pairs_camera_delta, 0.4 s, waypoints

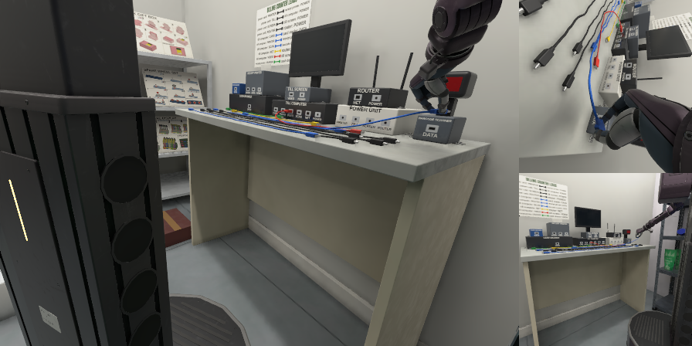R 375 -138 504, 59 72 37, -20 -32 93, 6, tips 13 26 104, 13 51 105, 6 38 52, -9 36 47, -18 35 43. Base. Camera 939, 6 -95 -31

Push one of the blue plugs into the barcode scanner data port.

position x=+1 y=+8 z=+45 rotation rx=+1.1 ry=-16.4 rz=-5.2 grip=-6 thumb thumb_x=+0 thumb_y=+9 thumb_z=-3 index index_x=+1 index_y=-8 index_z=-3 middle middle_x=+0 middle_y=+0 middle_z=+1 ring ring_x=+0 ring_y=+0 ring_z=+0 little little_x=+1 little_y=-1 little_z=+1 | base forward=+0 left=+0 turn_left=+0.0
